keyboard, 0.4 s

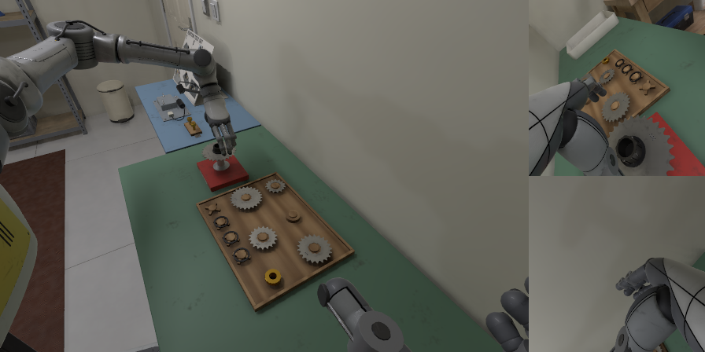R 93 146 70, -11 3 99, 95 31 10, 104, tips 9 -10 133, 25 112 135, 7 113 135, -11 113 131. L -167 519 798, 0 100 1, -41 -1 91, 104, tips 9 6 134, 25 -142 111, 7 -143 112, -17 -94 126. Base. Camera 654, -2 64 77, 100 3 0

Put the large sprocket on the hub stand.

L> d6 r12 s17 i9 q8 l6 thumb 1 -4 0 ring 2 15 -3
